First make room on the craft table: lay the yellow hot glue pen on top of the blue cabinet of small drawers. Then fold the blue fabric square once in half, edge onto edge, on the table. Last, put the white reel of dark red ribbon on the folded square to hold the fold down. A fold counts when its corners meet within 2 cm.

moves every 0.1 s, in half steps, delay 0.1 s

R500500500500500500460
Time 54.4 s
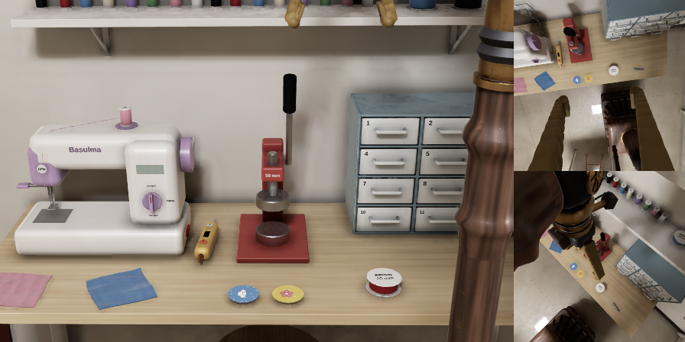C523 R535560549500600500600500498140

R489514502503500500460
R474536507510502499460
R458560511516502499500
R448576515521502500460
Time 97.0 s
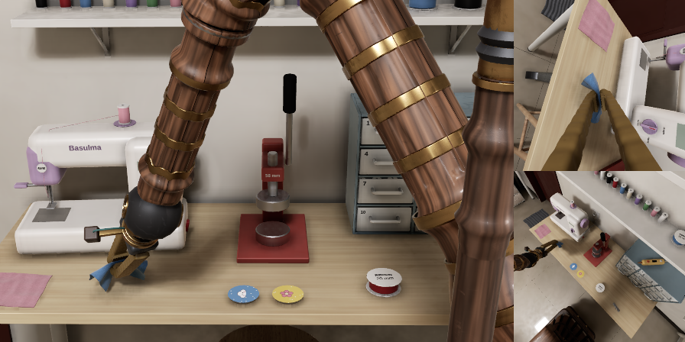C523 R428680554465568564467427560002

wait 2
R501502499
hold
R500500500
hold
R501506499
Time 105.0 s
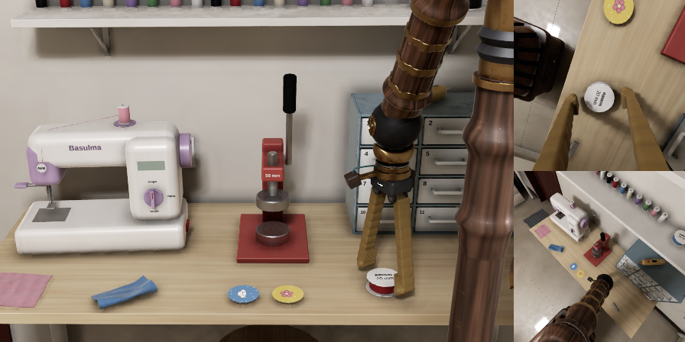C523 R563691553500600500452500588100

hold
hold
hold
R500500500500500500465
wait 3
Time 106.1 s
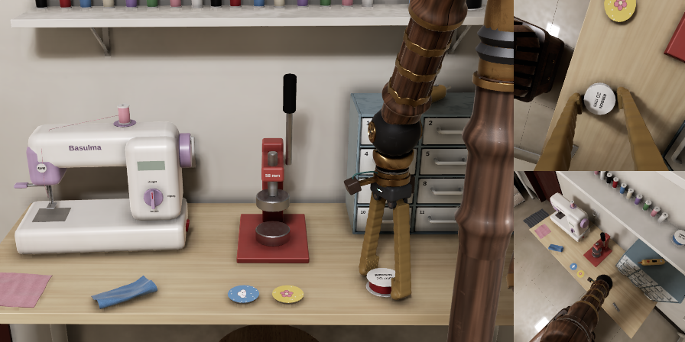C523 R563692553500600500452500588074

hold
hold
hold
R500500500500500500495
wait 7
R492472500
R480446499
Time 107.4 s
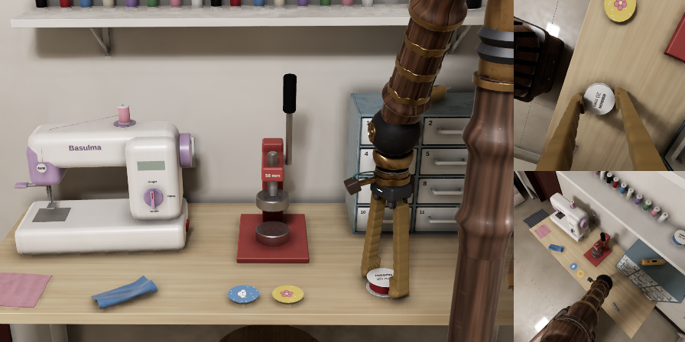C523 R563691553500600500452500588069

R456430499
R431432498
R411448497
R400472497500498503500
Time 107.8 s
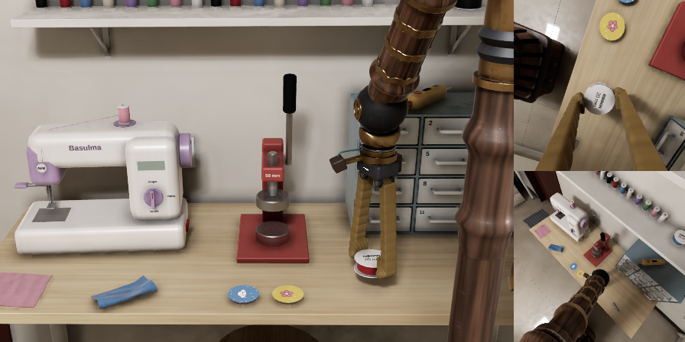C523 R552677553501600500452500588069

R393484498500498503500
R390488498
R390490498
R391492496
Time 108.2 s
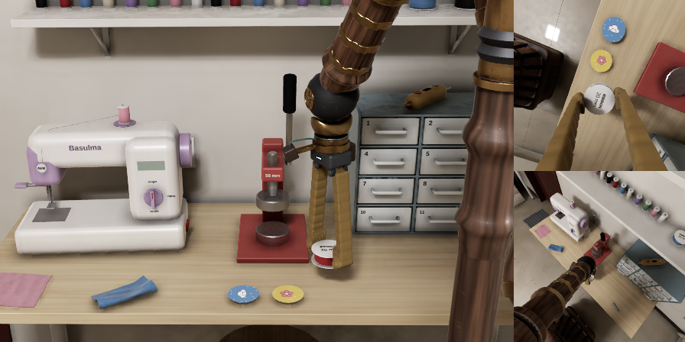C523 R528673552502600500451501587069

R391492496
R391494499500498503500
R391494499
R391496496
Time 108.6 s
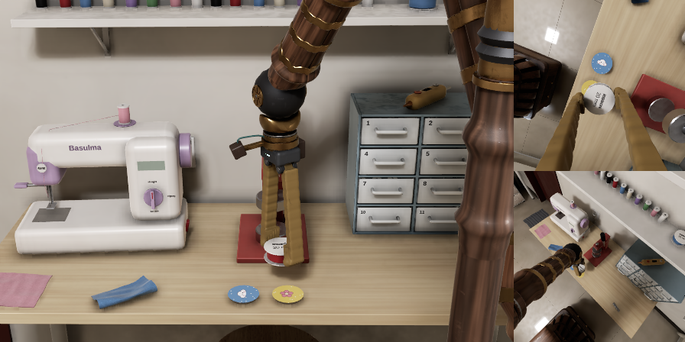C523 R505672551502600500450501587069

R390498498
R390500498
R390502498498498504500
R391504496
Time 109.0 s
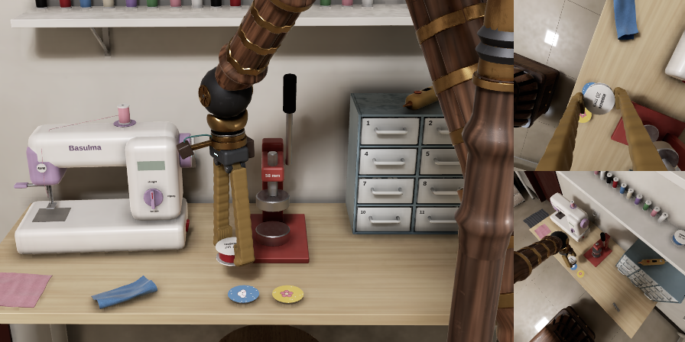C523 R480671550502600500450501587069

R393504498
R391504499
R391506499
R393512498
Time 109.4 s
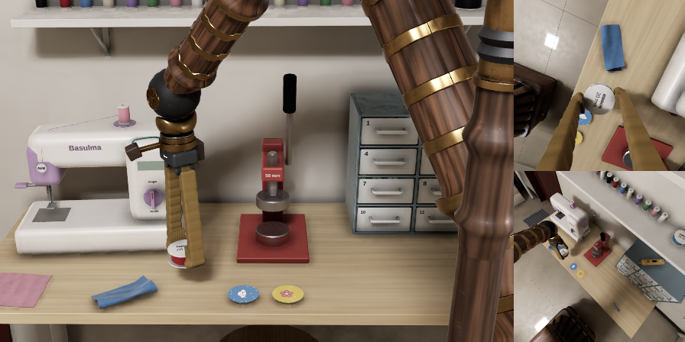C523 R457672550501600500450501586069

R397522497
R405530497
R425532498
R449528500
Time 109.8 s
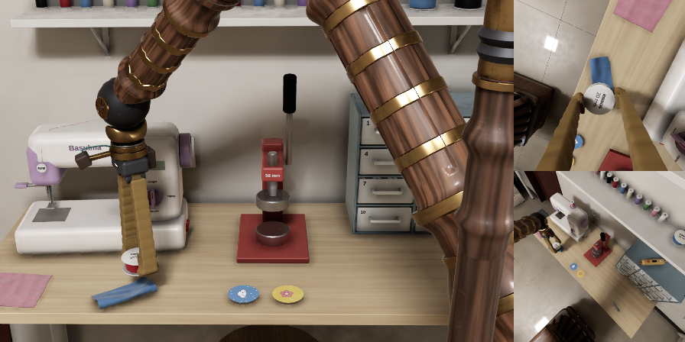C523 R435678549501600500450501586069

R474518502
R493504501501498501500
hold
hold
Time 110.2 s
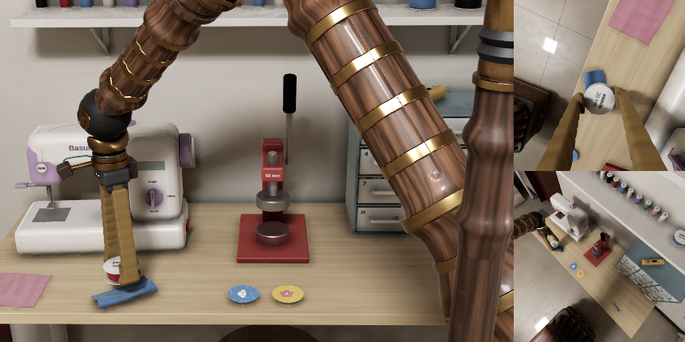C523 R430681549500600500449500586069

R503518500
R503536500
R501540499
R500528500
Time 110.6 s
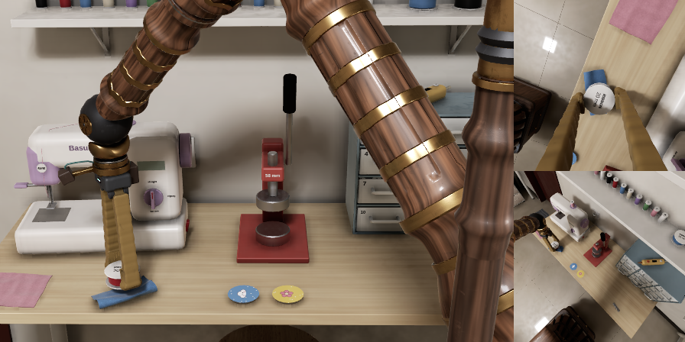C523 R430686549501600500449500586069

R500522500
R500518500
R500510500
hold
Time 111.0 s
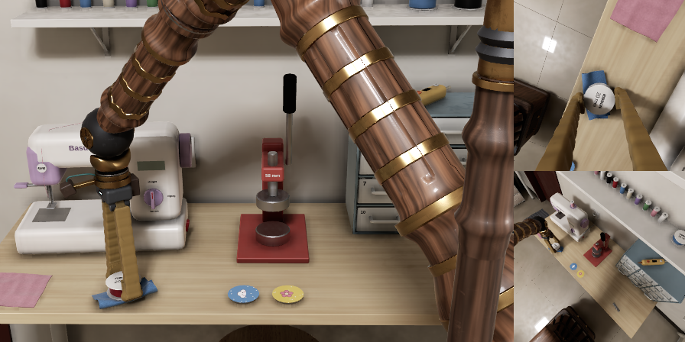C523 R430690549501600500449500586069

hold
R500500500500500500522
hold
hold
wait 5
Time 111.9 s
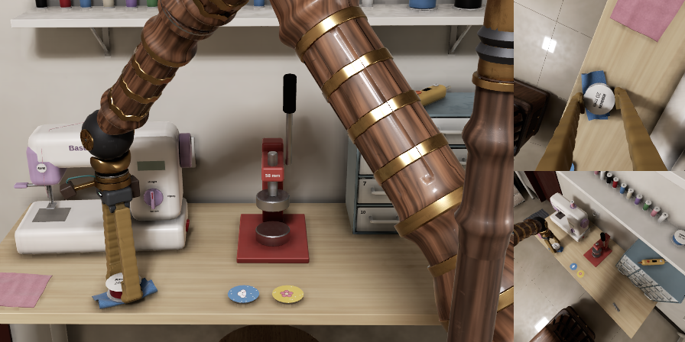C523 R430691549501600500449500586073

hold
hold
hold
hold
R500478500
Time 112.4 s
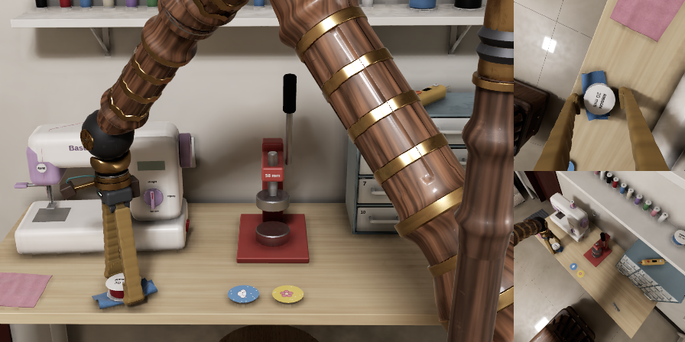C523 R430691549501600500449500586091

R500456500
R500434500
R501420499
R500416500
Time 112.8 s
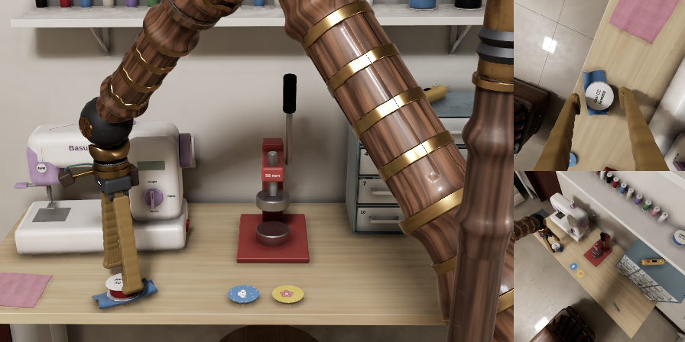C523 R430680549500600500449500586091

R500424500
R500438500
R500456500
R500476500
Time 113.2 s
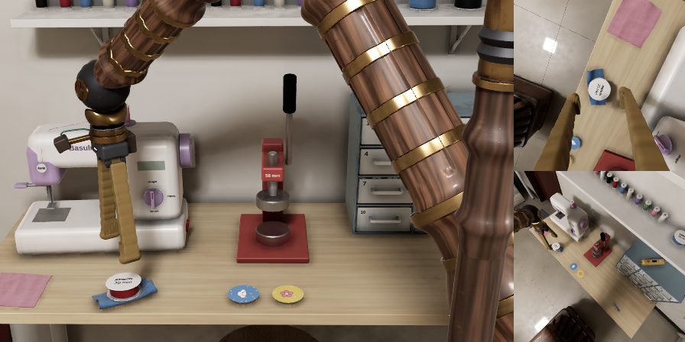C523 R430665549500600500449500586091

hold
hold
hold
hold
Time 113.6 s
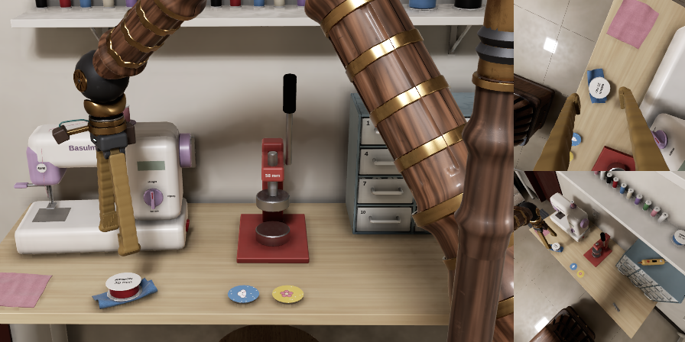C523 R430663549500600500449500586091

hold
hold
hold
hold
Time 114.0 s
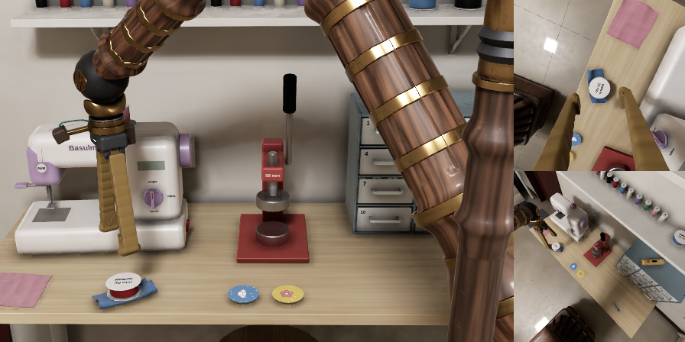C523 R430663549501600500449500586091

hold
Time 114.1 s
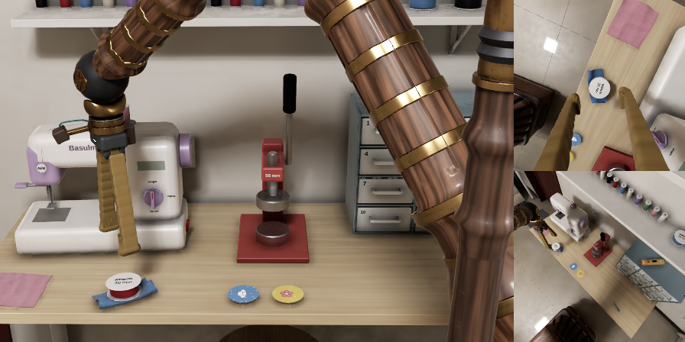C523 R430663549501600500449500586091

R500498500
done
